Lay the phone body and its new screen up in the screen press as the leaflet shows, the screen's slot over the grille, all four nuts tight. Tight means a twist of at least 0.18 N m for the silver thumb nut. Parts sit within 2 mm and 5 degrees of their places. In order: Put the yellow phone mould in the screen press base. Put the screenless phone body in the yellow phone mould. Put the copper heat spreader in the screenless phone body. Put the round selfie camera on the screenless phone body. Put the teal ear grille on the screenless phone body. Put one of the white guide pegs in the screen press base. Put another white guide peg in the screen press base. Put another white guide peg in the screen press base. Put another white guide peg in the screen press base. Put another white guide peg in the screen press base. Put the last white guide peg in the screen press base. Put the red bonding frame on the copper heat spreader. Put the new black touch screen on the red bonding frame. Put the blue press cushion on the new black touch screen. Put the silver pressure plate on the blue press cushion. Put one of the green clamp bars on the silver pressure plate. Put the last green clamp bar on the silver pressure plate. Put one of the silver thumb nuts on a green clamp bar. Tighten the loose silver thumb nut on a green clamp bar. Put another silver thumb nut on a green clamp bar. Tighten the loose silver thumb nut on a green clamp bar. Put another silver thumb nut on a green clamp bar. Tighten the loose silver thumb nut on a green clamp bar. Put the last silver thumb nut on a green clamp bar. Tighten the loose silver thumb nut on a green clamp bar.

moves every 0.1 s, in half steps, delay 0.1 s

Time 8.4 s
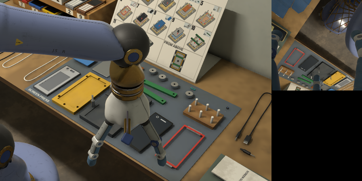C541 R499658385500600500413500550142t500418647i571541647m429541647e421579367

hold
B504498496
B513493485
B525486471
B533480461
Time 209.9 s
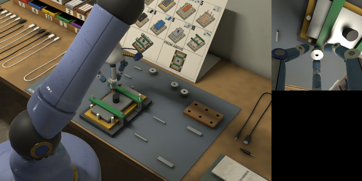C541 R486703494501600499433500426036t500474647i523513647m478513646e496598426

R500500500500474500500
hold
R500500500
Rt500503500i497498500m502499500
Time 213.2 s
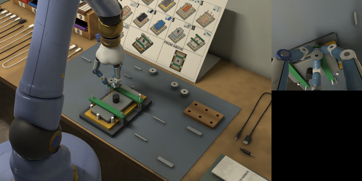C541 R486703494500600499599500485020t500482646i515508646m484509646e465588435

R500498500500618500500t500510495i488494494m511493494e484500507
R500498500500618500500
R500500500500612500500
R500498500501572499500
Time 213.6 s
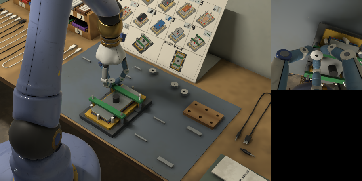C541 R486703494500600499553499415020t500482646i515509646m484509646e461588437

hold
hold
hold
Rt500505498i494497497m506496497
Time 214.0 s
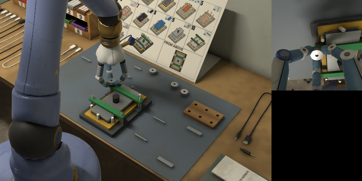C541 R486703494501600500524500403020t500482646i515509646m484509646e459588437

Rt500499500i500499500m501500500
Ri501500500m499500500
Rt500499500i501501500m499501500
Rt500498500i502501500m498501500
R500500500t500498500i502501500
Rt500495500i505503500m496502500
Rm497502500
Rm497502500
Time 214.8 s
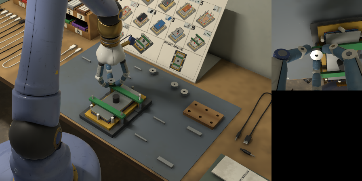C541 R486703494501600500524500403028t500478646i519511646m480511646e459588437

Rt500498500
R500500500499474501500
R500500500499430501500
R500500500500396500500
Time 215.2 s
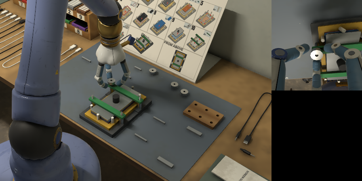C541 R486703494500600500530500405035t500474646i522513646m478512646e459588437

R501498499500382500500
R500498500500380500500
R500500500500380500500
R500500500500382500500
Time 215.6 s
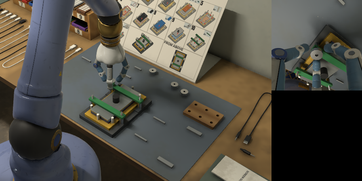C541 R486703494501600499590499456036t500474646i522513646m478513646e463588436

R500500500500380500500
R500500500500382500500
R500500500499382501500
R500498500499382501500e531504490
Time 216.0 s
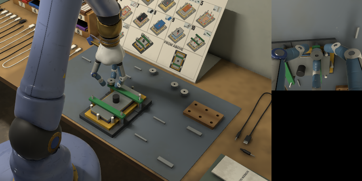C541 R486703494501600500592499540036t500474646i522513646m478513646e468588434

R500498500499382501500
R501500499500380500500
R500500500500382500500
R500500500500382500500
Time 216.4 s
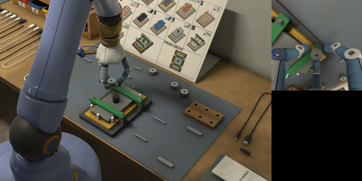C541 R486703494501600500530500596036t500474646i522513646m478513646e473589432

R500500500499382501500
R500500500499380501500
R500498500500382500500
R499498499500382500500
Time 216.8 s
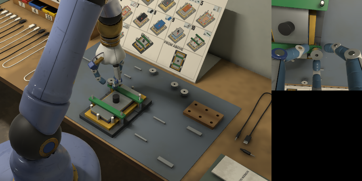C541 R486703494501600499446501584036t500474646i522513646m478513646e479591430

R499500499500380500500
R500500500500380500500e541516489
R500500500500382500500
R501500501500382500500
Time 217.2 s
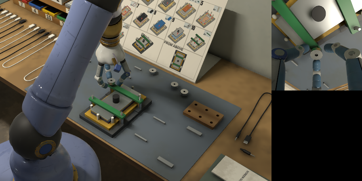C541 R486703494501600500401501514036t500474646i522513646m478513646e486593428

R500500500500380500500
R500500500500382500500
R500498500500382500500
R500498500500408500500
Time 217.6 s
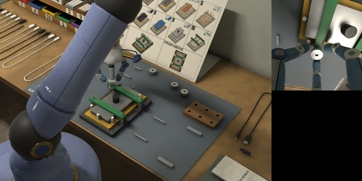C541 R486703494501600500425500434036t500474646i522513646m478513646e494597426

R500500500500452500500
hold
hold
hold
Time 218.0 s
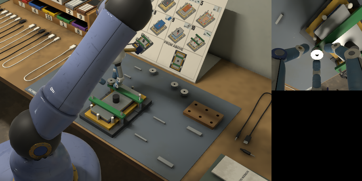C541 R486703494501600500459500409036t500474646i522513646m478513646e499600425

Rt500505500i495497500m504498500
Rt500510500i491495500m509495500
Rt500511500i490494500m510495500
Rt500501500i497498499m502499499
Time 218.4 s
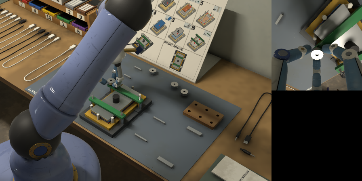C541 R486703494501600500459500409023t500481646i517510647m483510647e498600425

Rt500502498i494496496m505497497
Rt500506496i489494493m510495494
R500500500500526500500t500508496i488493494m511494494
R500498500500572500500i489494494
